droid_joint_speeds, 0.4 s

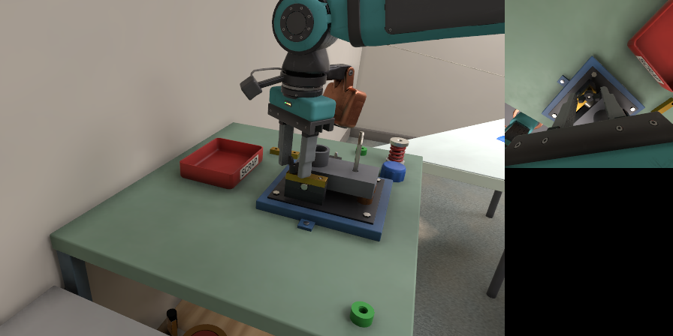R joints -10 11 89 0 79 119, 761 126 934, 0 0 -100, 94 -33 0, 44. Camera 467 611 1190, 56 -71 -43, -77 -63 4

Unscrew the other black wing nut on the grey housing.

[0.01, 0.00, -0.01, 0.01, 0.01, 1.56, 0.60]
